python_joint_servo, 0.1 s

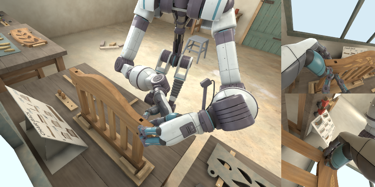R joints 45 10 -55 105 -40 -44 -29, 739 148 999, 96 -28 0, 28 96 1, 8, tips 21 41 153, 34 71 155, 9 68 154. L joints 53 29 -11 91 75 -74 21, 784 173 1053, -16 -74 -65, -98 22 -1, 23, tips 21 -36 153, 34 -80 155, 9 -80 154. Torso joints 509. Base. Camera 1083 277 1465, -69 -33 -65, -49 87 7
right.servo_j([0.787, 0.180, -0.962, 1.825, -0.690, -0.772, -0.498])
right.gripper.move(0.008)
right.move_thumb(0.021, 0.041, 0.153)
right.move_index(0.034, 0.071, 0.155)
right.move_middle(0.009, 0.068, 0.154)
left.servo_j([0.931, 0.504, -0.194, 1.588, 1.303, -1.299, 0.375])
left.gripper.move(0.023)
left.move_thumb(0.021, -0.036, 0.153)
left.move_index(0.034, -0.080, 0.155)
left.move_middle(0.009, -0.080, 0.154)
torso.move(0.509)
base.move(0.000, 0.000, 0.000)

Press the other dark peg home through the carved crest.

right.servo_j([0.787, 0.179, -0.962, 1.825, -0.690, -0.773, -0.499])
right.gripper.move(0.015)
right.move_thumb(0.021, 0.037, 0.153)
right.move_index(0.034, 0.077, 0.155)
right.move_middle(0.009, 0.075, 0.155)
left.servo_j([0.931, 0.504, -0.194, 1.588, 1.304, -1.299, 0.374])
left.gripper.move(0.008)
left.move_thumb(0.022, -0.047, 0.150)
left.move_index(0.033, -0.074, 0.153)
left.move_middle(0.008, -0.075, 0.152)
